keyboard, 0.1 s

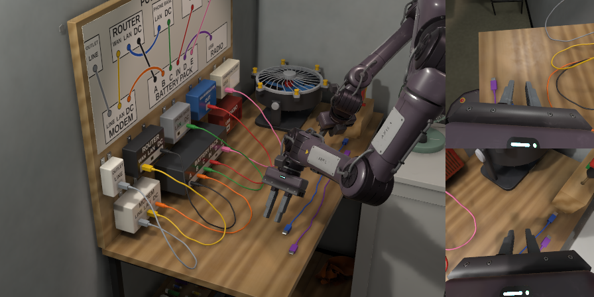R 330 999 1802, -17 82 55, 95 -1 31, 24. L 125 1007 1366, -35 82 -46, -79 0 61, 24. Base. Camera 1085, 0 50 86, 100 1 0

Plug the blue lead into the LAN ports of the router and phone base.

R> d17 f5 w14 e2 L> d9 f4 w7 q2
